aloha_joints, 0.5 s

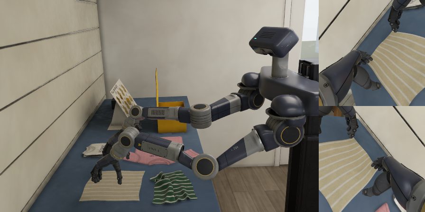R joints -27 85 87 45 -58 -59 -45, 726 -111 85, 2 0 -100, 94 34 2, 79, tips 15 0 124, 21 94 125, 4 94 125, -12 94 122, -27 94 108. L joints 2 69 -30 39 31 -65 -3, 734 80 83, 1 0 -100, -94 35 -1, 80, tips 15 0 124, 21 -94 126, 4 -94 125, -13 -95 121, -28 -95 107. Torso joints 509. Base. Camera 487 1208 728, 2 -96 -29, -100 -1 -4
[0.030, 1.207, -0.531, 0.674, 0.544, -1.138, -0.061, 0.83, 0.015, 0.000, 0.124, 0.021, -0.094, 0.126, 0.004, -0.094, 0.125, -0.013, -0.095, 0.121, -0.028, -0.095, 0.107, -0.475, 1.476, 1.525, 0.782, -1.019, -1.021, -0.789, 0.83, 0.015, 0.000, 0.124, 0.021, 0.094, 0.125, 0.004, 0.094, 0.125, -0.012, 0.094, 0.122, -0.027, 0.094, 0.108, 0.509, 0.000, 0.000, 0.000]

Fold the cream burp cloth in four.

[0.030, 1.218, -0.530, 0.677, 0.546, -1.150, -0.058, 0.83, 0.015, 0.000, 0.124, 0.021, -0.095, 0.126, 0.004, -0.094, 0.125, -0.013, -0.095, 0.121, -0.028, -0.096, 0.107, -0.476, 1.488, 1.524, 0.784, -1.028, -1.030, -0.785, 0.83, 0.015, 0.000, 0.124, 0.021, 0.094, 0.125, 0.004, 0.093, 0.125, -0.012, 0.094, 0.122, -0.027, 0.096, 0.106, 0.477, 0.000, 0.000, 0.000]
